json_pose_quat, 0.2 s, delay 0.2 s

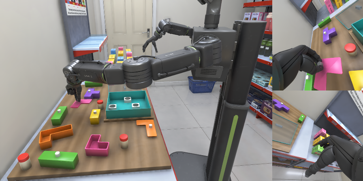R 418 -337 241, 0 0 -100, 100 0 0, 81, tips 13 -10 103, 18 89 104, 3 90 105, -11 90 102, -24 88 86. L 653 281 111, 0 0 -100, -72 69 0, 8, tips 13 -28 104, 19 -49 105, 6 -47 105, -8 -34 50, -18 -33 45. Base. Camera 151 944 490, 26 -88 -40, -96 -28 -2
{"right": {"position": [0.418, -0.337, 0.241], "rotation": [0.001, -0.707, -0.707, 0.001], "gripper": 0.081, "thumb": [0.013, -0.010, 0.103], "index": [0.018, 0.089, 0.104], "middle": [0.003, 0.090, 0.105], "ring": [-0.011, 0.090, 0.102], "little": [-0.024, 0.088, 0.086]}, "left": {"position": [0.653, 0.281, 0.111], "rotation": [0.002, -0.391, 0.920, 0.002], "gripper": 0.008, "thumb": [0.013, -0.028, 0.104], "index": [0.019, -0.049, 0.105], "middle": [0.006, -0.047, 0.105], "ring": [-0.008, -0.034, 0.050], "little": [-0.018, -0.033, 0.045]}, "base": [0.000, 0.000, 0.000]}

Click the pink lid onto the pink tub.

{"right": {"position": [0.417, -0.336, 0.242], "rotation": [0.000, -0.707, -0.707, 0.001]}, "left": {"position": [0.589, 0.356, 0.118], "rotation": [0.001, -0.615, 0.788, 0.000], "gripper": 0.000, "thumb": [0.014, -0.043, 0.099], "index": [0.018, -0.042, 0.103], "middle": [0.004, -0.040, 0.102], "ring": [-0.009, -0.036, 0.047], "little": [-0.017, -0.034, 0.044]}}
